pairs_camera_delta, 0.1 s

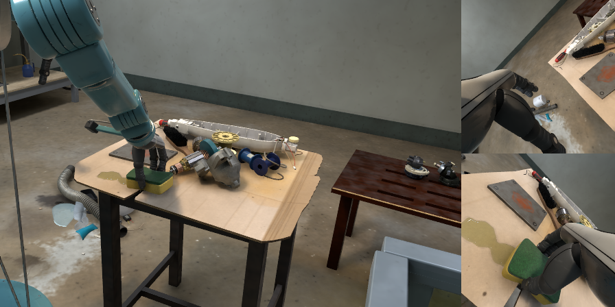R -192 56 997, -8 91 40, 36 -34 87, 41, tips 13 17 125, 21 73 126, 4 73 126. L -423 -194 1060, -8 92 39, -37 34 -87, 96, tips 15 12 123, 21 -106 124, 4 -106 125. Camera 479, 8 -92 -39

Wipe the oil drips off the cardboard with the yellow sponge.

R: position x=-24 y=-4 z=+7 rotation rx=+0.0 ry=+0.0 rz=+0.2 grip=-15 thumb thumb_x=+2 thumb_y=+7 thumb_z=+0 index index_x=+0 index_y=-3 index_z=+0 middle middle_x=+0 middle_y=-4 middle_z=-1 | L: position x=+0 y=+0 z=+0
